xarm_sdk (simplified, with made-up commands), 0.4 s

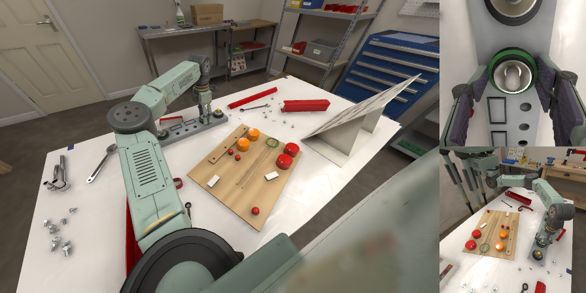R 807 -269 50, 0 0 -100, -100 -6 0, 59. Base. Head -29 48. Camera 225 -38 505, 59 -32 -74, -48 -88 0
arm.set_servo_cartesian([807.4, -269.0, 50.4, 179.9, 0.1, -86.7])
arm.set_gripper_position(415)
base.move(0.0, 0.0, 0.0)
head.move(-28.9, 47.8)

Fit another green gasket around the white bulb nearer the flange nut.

arm.set_servo_cartesian([807.3, -269.1, 45.3, 179.9, 0.1, -86.8])
arm.set_gripper_position(400)
base.move(0.1, 0.0, 0.0)
head.move(-28.8, 47.7)
